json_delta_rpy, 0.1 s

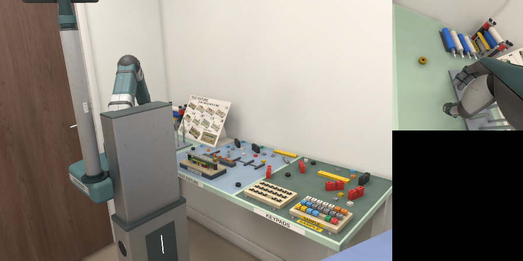R 529 -424 967, 3 3 -100, 68 -73 0, 40, tips 15 20 124, 24 74 126, 6 74 125. Base. Camera -987 507 1518, 72 -62 -30, -66 -74 -6

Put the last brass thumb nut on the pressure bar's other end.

{"arm": {"position": {"x": 22.1, "y": 0.8, "z": -6.8}, "rotation": {"roll": -0.3, "pitch": 0.4, "yaw": 1.9}}}
